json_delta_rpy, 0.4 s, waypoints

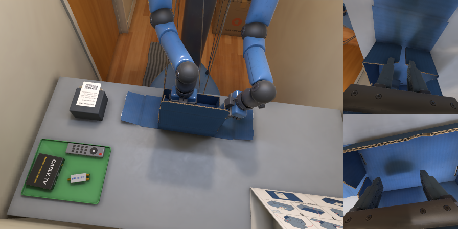R 516 -41 61, 15 0 -99, 2 100 0, 80. L 519 125 83, -4 -39 -92, 100 -3 -3, 30. Base. Camera 923 -73 896, -41 0 -91, -11 99 5

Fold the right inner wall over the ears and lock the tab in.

{"right": {"position": {"x": -18.2, "y": -47.4, "z": 52.2}, "rotation": {"roll": 1.3, "pitch": -2.5, "yaw": -0.5}, "grip": 0.43}, "left": {"position": {"x": 1.5, "y": 0.0, "z": -10.9}, "rotation": {"roll": 0.6, "pitch": 0.4, "yaw": 0.3}, "grip": 0.36}, "base": {"forward": -0.1, "left": 0.0, "turn_left": 0.0}}
